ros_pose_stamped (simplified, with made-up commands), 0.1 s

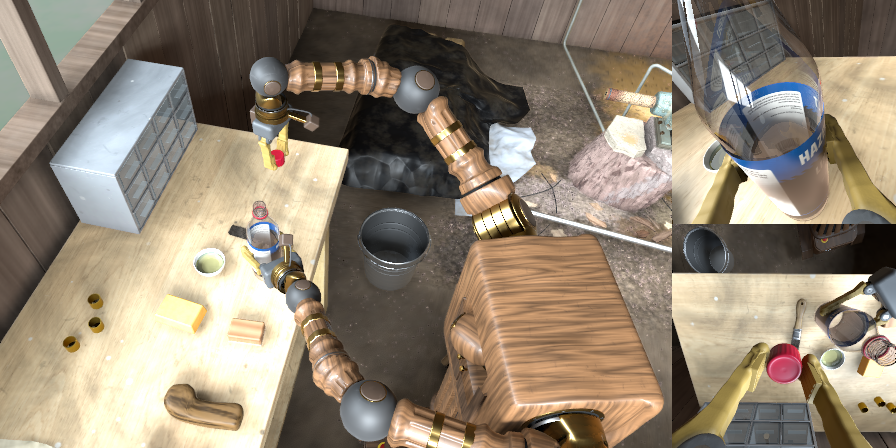R 497 -436 1152, 0 0 -100, 50 87 0, 33. L 534 -323 975, 43 -85 -31, -89 -45 0, 72. Camera 429 425 2019, -5 -61 -79, -100 5 2
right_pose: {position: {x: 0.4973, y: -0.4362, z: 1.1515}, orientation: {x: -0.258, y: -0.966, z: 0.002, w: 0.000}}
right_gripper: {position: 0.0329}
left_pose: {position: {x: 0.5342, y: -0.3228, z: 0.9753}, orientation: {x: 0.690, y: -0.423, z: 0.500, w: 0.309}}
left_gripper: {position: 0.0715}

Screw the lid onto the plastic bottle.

right_pose: {position: {x: 0.5168, y: -0.3732, z: 1.1598}, orientation: {x: -0.164, y: -0.986, z: 0.001, w: -0.002}}
right_gripper: {position: 0.0001}
left_pose: {position: {x: 0.5345, y: -0.3227, z: 0.9752}, orientation: {x: 0.690, y: -0.423, z: 0.500, w: 0.309}}
left_gripper: {position: 0.0702}
